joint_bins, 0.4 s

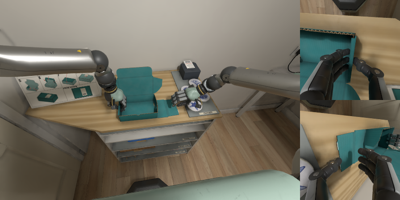R joints 88 62 -110 93 -38 31 38, 553 -235 42, 9 69 -71, -4 72 69, 41, tips 0 -30 145, 23 29 146, 0 29 146, -23 29 146. L joints 105 23 -118 95 -62 11 71, 559 102 61, 4 -7 -100, 2 100 -7, 5, tips 0 15 145, 23 -8 147, 0 -8 147, -23 -8 146. Torso joints 727. Base. Head -8 50. Camera 132 -12 609, 63 -9 -77, -14 -99 0

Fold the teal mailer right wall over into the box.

128 128 128 128 128 128 128 85 128 128 128 128 128 128 128 128 128 128 128 128 126 128 127 126 129 127 127 0 128 123 124 128 131 126 128 132 126 128 131 127 128 128 128 128 128 128
